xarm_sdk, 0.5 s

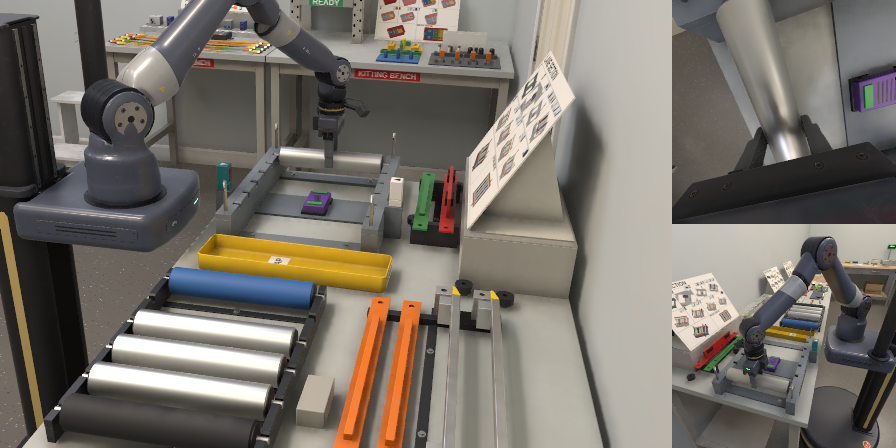R 414 414 69, 0 0 -100, 0 -100 0, 49. Base. Camera 704 -1260 666, -15 90 -42, 98 17 3
arm.set_servo_cartesian([413.5, 414.0, 69.0, -180.0, -0.3, 0.3])
arm.set_gripper_position(382)
base.move(0.0, 0.0, 0.0)

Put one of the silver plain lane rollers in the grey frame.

arm.set_servo_cartesian([413.0, 414.2, 63.9, -180.0, -0.3, 0.3])
arm.set_gripper_position(498)
